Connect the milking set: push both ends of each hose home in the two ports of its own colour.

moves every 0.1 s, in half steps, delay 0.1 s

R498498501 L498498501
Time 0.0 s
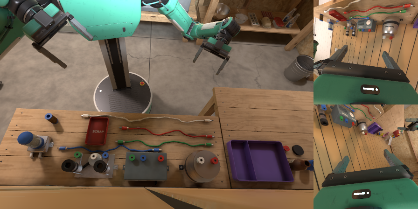C563 R450598342576552461553486584110e341627335 L570646374452541423585501447110e570682483

R498494501 L498494501
R497484503e500486500 L499482502e501484498
R499470504e499472502 L499468502e500468500
R499456504e500460500 L497456503e500458500
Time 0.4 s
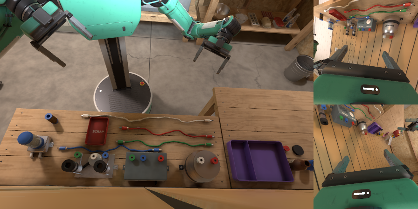C563 R450594342576552461553486584110e341623335 L570642374451541423585501447110e571679483

R497448503e503452497 L497448503e505454497
R498444501e503450497 L499444502e507452496
R498452499e500456500 L499452502e504454499
R498456501e500460500 L498456501e502458499
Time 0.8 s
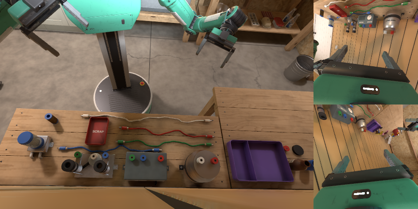C563 R450583342576552461553486584110e342613334 L570631374451541423585502447110e572669482

R497458503e500462500 L498458501e501460498
R499458504e500462500 L498458501e501458498
R499458502e500460500 L498458501e500458500
R498458501e500460500 L499458504e500458500
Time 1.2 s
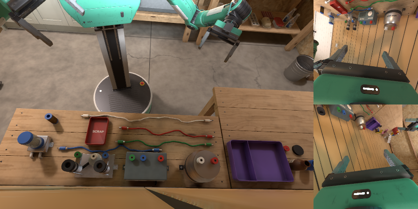C563 R450574342576552461553486584110e342603334 L569622374451541423585502447110e572659482

R498460501e498464501 L499460504e498460499
R497470503e494470507 L498470501e493464502
R497486503 L498486501
hold
